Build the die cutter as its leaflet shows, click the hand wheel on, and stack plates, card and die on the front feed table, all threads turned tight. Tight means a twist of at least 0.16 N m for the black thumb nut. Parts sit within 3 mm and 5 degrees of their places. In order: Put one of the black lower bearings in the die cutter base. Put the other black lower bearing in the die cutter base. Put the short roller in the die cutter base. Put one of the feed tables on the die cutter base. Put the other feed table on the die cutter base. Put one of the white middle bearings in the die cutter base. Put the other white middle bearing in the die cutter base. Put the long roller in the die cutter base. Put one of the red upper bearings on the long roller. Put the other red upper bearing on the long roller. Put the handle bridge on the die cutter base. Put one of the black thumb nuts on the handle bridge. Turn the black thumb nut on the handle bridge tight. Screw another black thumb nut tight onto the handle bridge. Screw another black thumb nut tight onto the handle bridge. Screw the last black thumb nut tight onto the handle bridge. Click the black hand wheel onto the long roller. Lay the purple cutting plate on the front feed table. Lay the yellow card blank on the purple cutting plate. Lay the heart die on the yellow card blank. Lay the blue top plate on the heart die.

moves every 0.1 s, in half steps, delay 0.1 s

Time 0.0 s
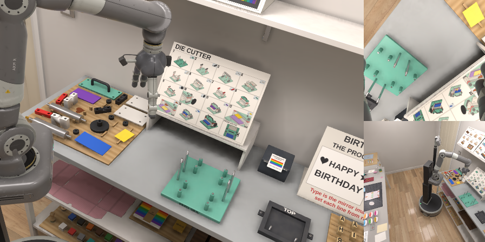C536 R495658504500600500476500597152t500408676i530590678m500590678r470590678e413566453

hold
B501500506
B502500521
B504500538
R497500503 B506500551
B507500556
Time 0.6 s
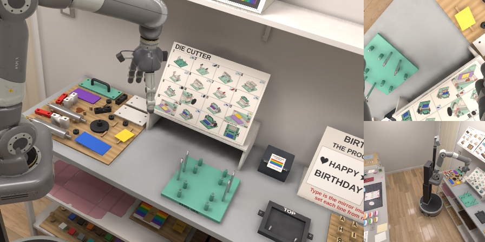C536 R489658515500600500466500594152t500408676i530590678m500590678r470590678e413566456

B506500553
B505500541
B503500523
hold
R503500497
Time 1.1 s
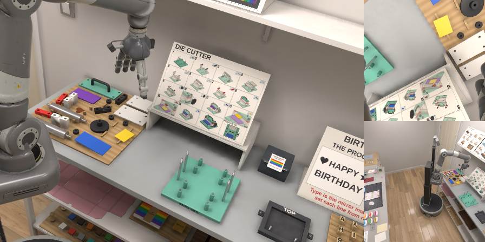C536 R481658528500600500455500589152t500408676i530590678m500590678r470590678e413566460

hold
hold
hold
R483498503500496500500
R462498508500494500500
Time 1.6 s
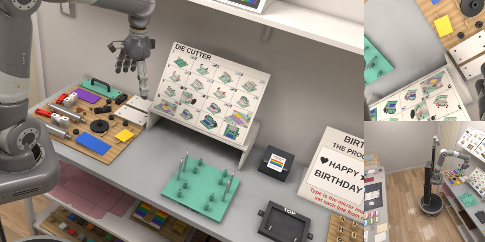C536 R480658528500600500454500589152t500408676i530590678m500590678r470590678e412566459

R433500516500490500500
R407504523500484500500
R392510527500480500500
R388514529500476500500
R386518527500476500500
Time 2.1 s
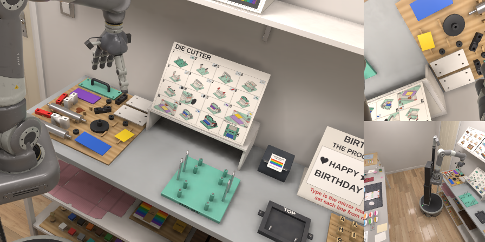C536 R454660535501600500440500580152t500408676i530590678m500590678r470590678e406565453

R386522527499478501500
R389526527500478503500
R391530529501476501500
R393532526501478501500
R404532523501482501500
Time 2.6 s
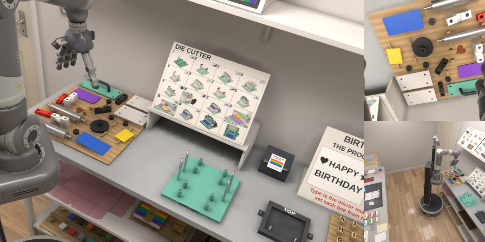C536 R423668543501600500424501565152t500408676i530590678m500590678r470590678e403565452

R430526516500488503500
R458518510500492503500
R482508505
hold
hold
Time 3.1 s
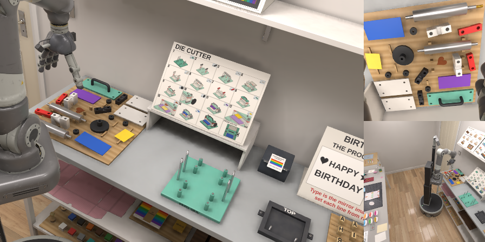C536 R412672546500600500420500560152t500408676i530590678m500590678r470590678e403566455

hold
R507506510t500504500i500496500m500496500r500496500
R516514521500502500500t500512500i500488500m500488500r500488500
R531530540500510500500
R543544554501518501500t500510499i500490499m500490499r500490499
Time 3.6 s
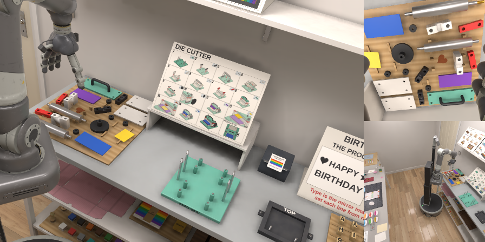C536 R417677552500600499423500564137t500418676i530579679m500579679r470579679e405566461

R551554562503520503500t500508499i500490499m500490499r500490499
R553560566504520501500t500507500i500489500m500489500r500489500
R551564565503520500500t500506500i500488500m500488500r500488500
R551566565503520500500t500507500i500487500m500487500r500487500
R549570562504520501500t500507500i500488500m500488500r500488500
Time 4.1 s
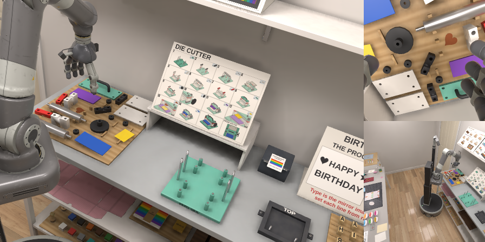C536 R430692568499600500436499576113t500427676i530563678m500563678r470563678e415573485

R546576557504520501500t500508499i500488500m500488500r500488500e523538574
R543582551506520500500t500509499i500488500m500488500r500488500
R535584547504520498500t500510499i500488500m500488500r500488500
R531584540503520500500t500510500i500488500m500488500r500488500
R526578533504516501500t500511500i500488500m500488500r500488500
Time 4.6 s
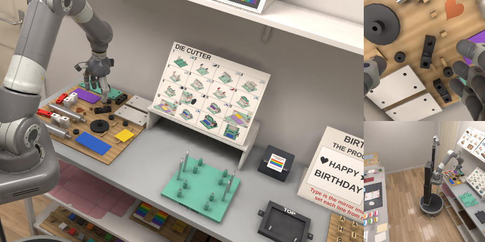C536 R441715582498600502452497587083t500439676i530546678m500546678r470546678e422586505

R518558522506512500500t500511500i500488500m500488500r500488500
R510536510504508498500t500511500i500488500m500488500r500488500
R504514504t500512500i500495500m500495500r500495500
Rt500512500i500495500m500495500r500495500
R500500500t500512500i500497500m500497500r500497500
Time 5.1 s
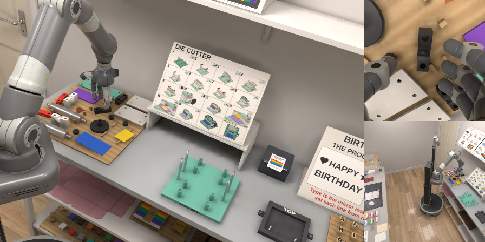C536 R444724586498600504457495590054t500455676i530532678m500532678r470532678e424591511

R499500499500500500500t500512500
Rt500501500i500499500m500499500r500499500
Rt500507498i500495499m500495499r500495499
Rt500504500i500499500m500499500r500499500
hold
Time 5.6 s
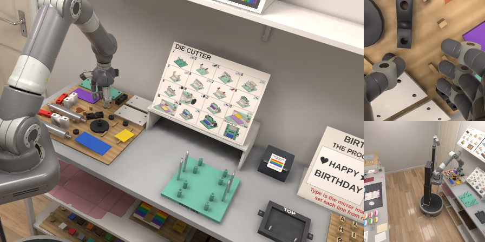C536 R444724586498600504457495590039t500466675i530528678m500528678r470528678e424591511

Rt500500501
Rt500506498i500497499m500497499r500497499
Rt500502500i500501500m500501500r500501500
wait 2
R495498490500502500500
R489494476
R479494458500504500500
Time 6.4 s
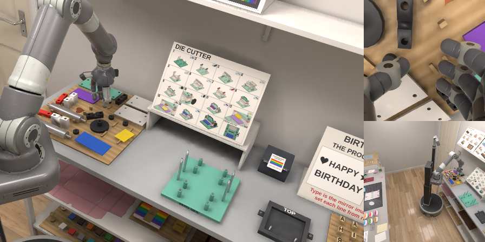C536 R443724584498600504458496591037t500468676i530529678m500529678r470529678e424589509

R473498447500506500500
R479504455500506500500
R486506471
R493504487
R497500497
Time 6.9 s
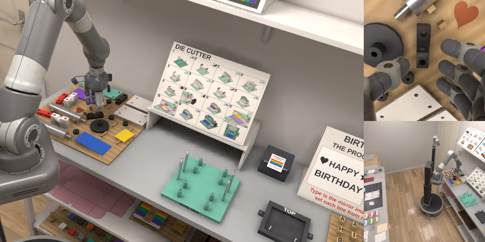C536 R438724573499600505462495592037t500468676i530529678m500529678r470529678e421584504

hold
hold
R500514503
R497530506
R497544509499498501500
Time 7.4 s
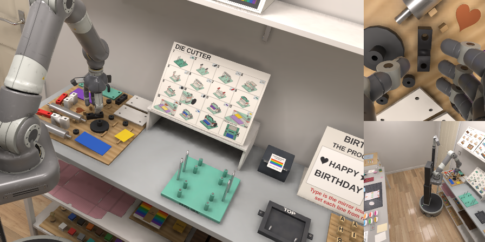C536 R438728574498600504462495592037t500468676i530529678m500529678r470529678e421586506

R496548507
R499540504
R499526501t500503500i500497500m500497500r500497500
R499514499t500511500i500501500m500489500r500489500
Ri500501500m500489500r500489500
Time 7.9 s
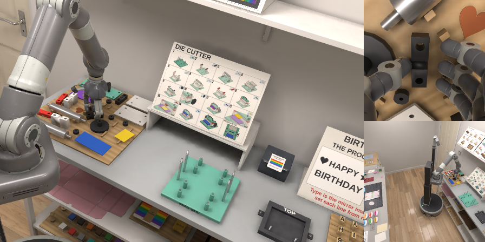C536 R437737576498600504461496592030t500472675i530529678m500526678r470526678e423591512

R501502499t500507500i500500501m500493500r500493500
Rt500500499i500497500m500503500r500503500
Rt500503498i500493499m500502499r500502499
Rt500507496i500492498m500498498r500499498
R499498499t500504498i500495499m500499499r500499499
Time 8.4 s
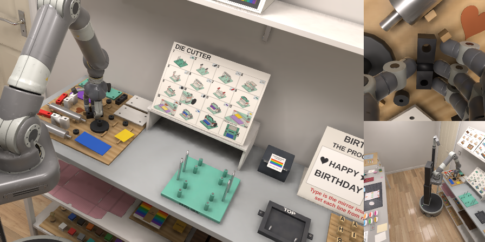C536 R437737576498600504461496592020t500479674i530527678m500522677r470522677e423591512

R500482497t500503498m500499499
R504464496t500503499i500495499m500497499r500499500
R518448484500496500500t500505498i500494498r500498499
R537440469500490500500t500503499i500497499
R557440454500488500500t500501499i500499499m500498499r500499499
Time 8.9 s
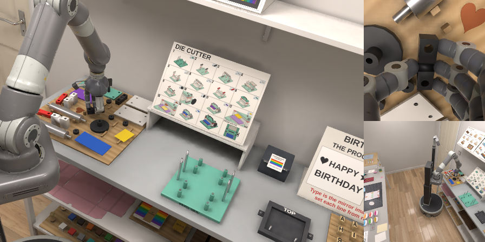C536 R441726572498600504458496590018t500480673i530523677m500522677r470521677e424585504

R569442444500486500500t500503499m500497499r500498499
R575448438499484501500t500504499i500498500e514470444
R577454438497484500500t500506498m500497499e513476449
R579464437497484500500t500508498i500495499m500494499r500495499e517482453
R584470434500484500500
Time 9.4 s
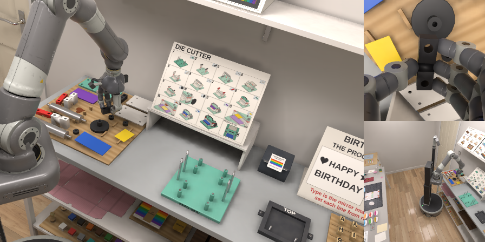C536 R462713555497600504445496583018t500481673i530523677m500522677r470521676e428577488

R584476434500484500500r500494499
R583482432497484500500t500508498i500495499m500493498
R586484432499484499500
R584486431500486500500t500509497i500495499
R584486431500486500500t500510497r500494499
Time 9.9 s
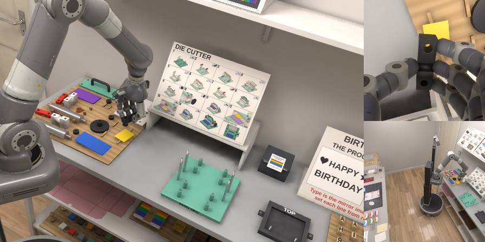C536 R485707536497600504432495574017t500480674i530522677m500521677r470520677e435575478

R586486432499484499500
R586486432499484499500
R584486431497484500500
R586484429500484500500i500494498m500492498
R586484432500486500500
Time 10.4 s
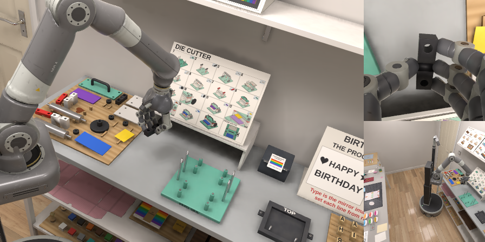C536 R511703514496600503421495561017t500480674i530522677m500521677r470520677e443577471

R586486432499486499500
R584488434499484499500
R581494434500482500500
R576500437500482500500e541520489
R554512455499488499500
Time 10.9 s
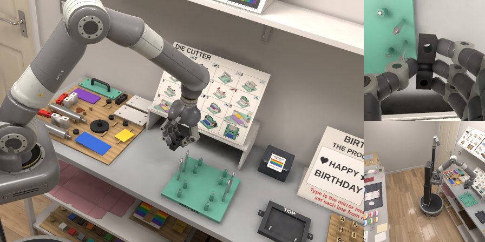C536 R532701497495600502413495548017t500480675i530522677m500520677r470520677e455582466

R529518478500494497500
R510514493
hold
hold
hold
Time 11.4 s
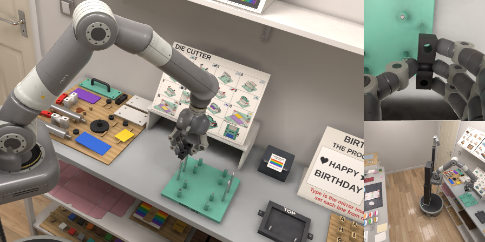C536 R536704494496600502411496546017t500480675i530522677m500520677r470520677e458584466

hold
R500500500500498500500
R500502500499494499500
R501506499499494499500
R501508499
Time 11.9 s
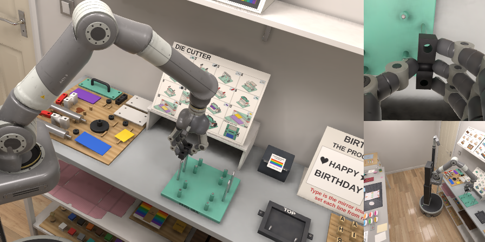C536 R536705494497600501410497543017t500480675i530522677m500520677r470520677e458584466

R501508499500498500500
R500508500
R500510500
R500510500
R500510500
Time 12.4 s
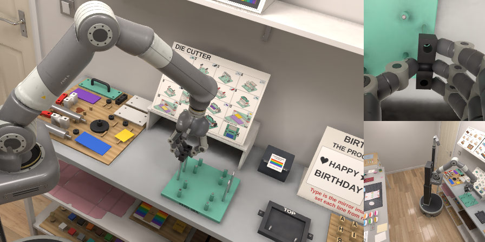C536 R536707494497600501409497542017t500480675i530522677m500520677r470520677e459585466

R500508500
R500508500
R500510500
R499510499
R497510500
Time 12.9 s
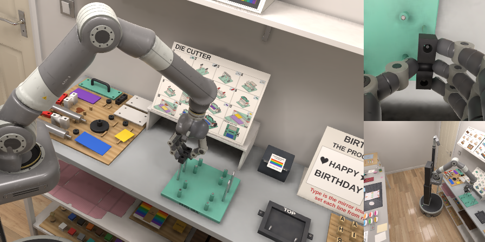C536 R536710494497600501409497542017t500480675i530522677m500520677r470520677e460586466

R499508501
R500504500
hold
Rt500511496i500495499m500493498r500493498
hold
R500502500
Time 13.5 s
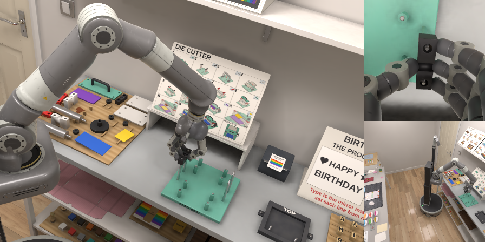C536 R536711494497600501409497542017t500480675i530522677m500520677r470520677e461586466

R500514500
R500526500
R500542500
R500556500
R500562500
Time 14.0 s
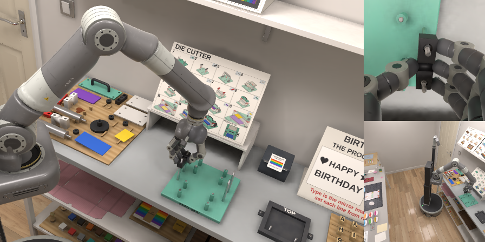C536 R536720494497600501409496542017t500480675i530522678m500520677r470519677e465590468

R500560500
R500550500
R500540500
R499526499
R499514499t500508497i500496499m500495498r500495498
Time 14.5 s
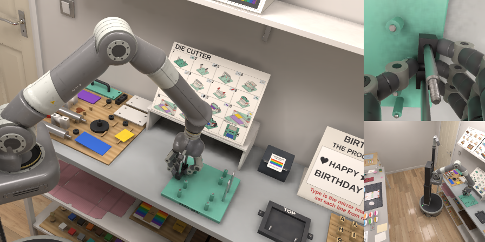C536 R536733494496600501410496543017t500480675i530522678m500520677r470519677e471596469

R500506500t500503499i500499500m500498500r500498500
R500504500t500499500i500501500m500501500r500501500
Rt500498500i500502500m500502500r500502500
Rt500497500i500504500m500503500r500503500
Rt500496500i500504500m500504500r500504500
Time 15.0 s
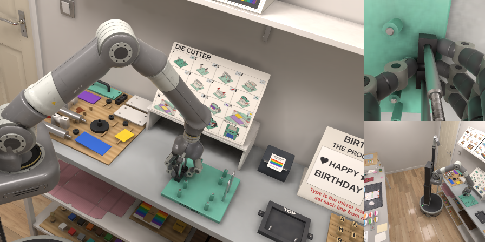C536 R536734494497600501410497542021t500478675i530523678m500522678r470521678e471596469

Rt500497500i500502500m500503500
Rt500496500r500503500
R500496500m500501500r500502500
R500484500t500497501m500501500r500502500
R500470500
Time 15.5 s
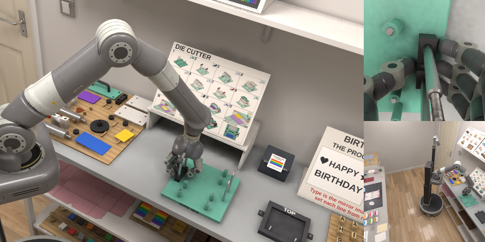C536 R536733494497600501410497542029t500473675i530526678m500526678r470526678e471595469

R500452500
R500438500e469472498
R500430500t500499500
R499430501
R500430500
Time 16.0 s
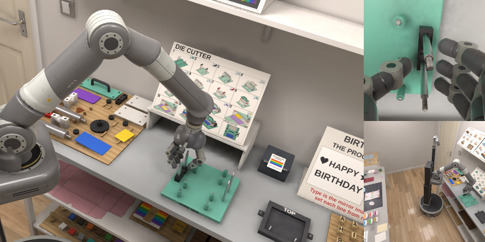C536 R536718494497600501409497542031t500472676i530526678m500526678r470526678e462588467

R500436500500502500500
R496456504500508500500
R493478510499512501500
R496492510499508501500
hold
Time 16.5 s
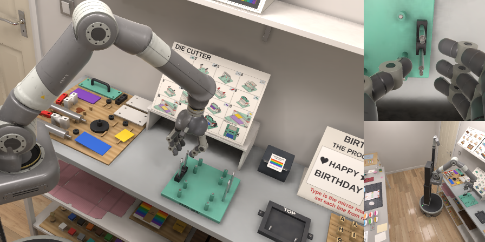C536 R535706495497600501412497548032t500471676i530526678m500526678r470526678e457584467

hold
hold
Ri500501500m500501500r500501500
Rt500491503i500514503m500510503r500515504
Rt500470507i500540506m500530506r500545504
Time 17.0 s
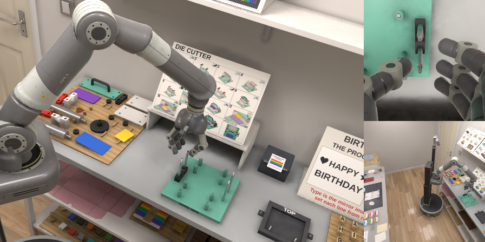C536 R535706495497600501412497548040t500468677i530533680m500531680r470534680e458584467

Rt500450504i500573494m500548503r500578491
Rt500445497i500580479m500548498r500580477
Rt500462494i500558475m500538494
Ri500529482m500521495
Rt500489496i500511490r500510492
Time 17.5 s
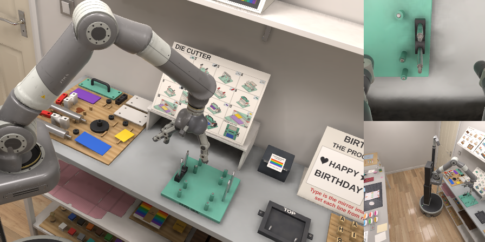C536 R535706495497600501412497548151t500413678i530618663m500588679r470620661e458584467

Ri500508493
R497498500500502500500t500501499i500506495m500496500
R492488503500510500500t500511500m500488500
R482478510500522500500t500512500m500488500
R464478524500538500500t500511499m500489499
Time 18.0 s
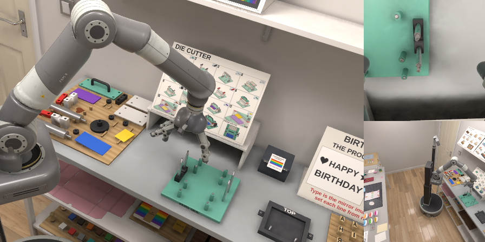C536 R533703496497600502417497556138t500418677i530624657m500579679r470624657e455582467

R450484533500552500500t500508499m500489499
R440492537500562500500t500507500m500489500
R435494543500568500500t500506500m500488500
R428496547500570500500t500506500m500487500
R421498552500570500500t500507500m500489500
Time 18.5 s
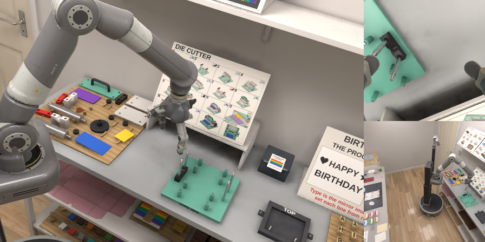C536 R516701508499600503463497593111t500428676i530625657m500562678r470624657e442576471

R418500552499570501500t500508499m500495500
R418500552499570501500t500509499m500497500
R421500552501568501500t500509500
R419500551501566501500t500498500m500496500
R419500551500566500500t500499500m500499500
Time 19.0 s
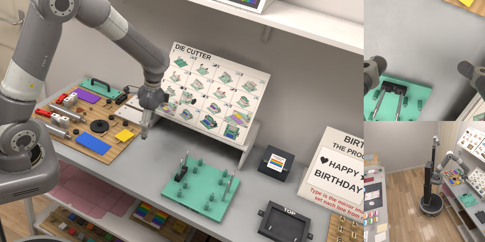C536 R493701523501600503530497595095t500437676i530625657m500556678r470624657e429572474

R422500550500566500500t500504500
R422500550501566501500
R422498550501568501500t500504500m500496500
R422498550499568501500t500501500m500501500
R421500552499566501500t500502500m500497500e468500519
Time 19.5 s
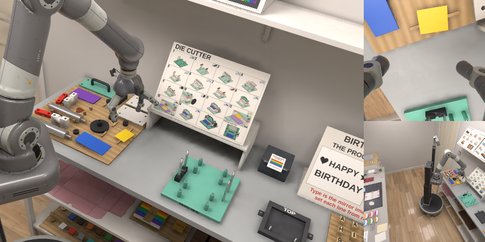C536 R472700537502600501582497557090t500440676i530625657m500553678r470624657e420571476

R421502552501566501500m500502500
R421500552501566501500
R427500552500568500500
R434504556500570500500t500501500
R444510560501570501500
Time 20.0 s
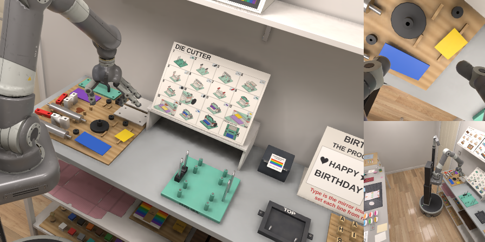C536 R451701552503600499600497494090t500441676i530625657m500555678r470624657e412572483

R457514564501570501500
R472516565501570501500
R488522568503570500500
R502528574501570499500
R516532576500570500500
